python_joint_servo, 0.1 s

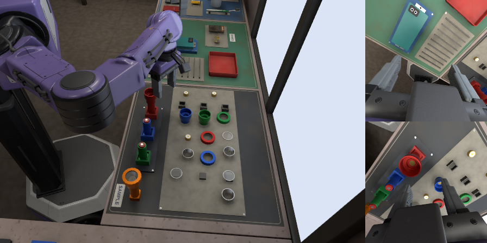R joints 116 68 64 124 66 101 80, 417 -257 142, 0 0 -100, 85 52 0, 58. L joints 137 -3 25 70 8 -83 50, 581 82 230, 0 0 -100, 0 -100 0, 94. Torso joints 683. Base. Camera 224 -873 722, 26 60 -75, 94 -35 4
right.servo_j([2.028, 1.189, 1.125, 2.162, 1.150, 1.770, 1.401])
right.gripper.move(0.058)
left.servo_j([2.386, -0.049, 0.444, 1.218, 0.132, -1.445, 0.878])
left.gripper.move(0.094)
torso.move(0.683)
base.move(0.000, 0.000, 0.000)

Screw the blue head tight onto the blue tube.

right.servo_j([2.007, 1.141, 1.089, 2.015, 1.171, 1.714, 0.734])
left.servo_j([2.387, -0.049, 0.444, 1.216, 0.133, -1.448, 0.879])
torso.move(0.682)
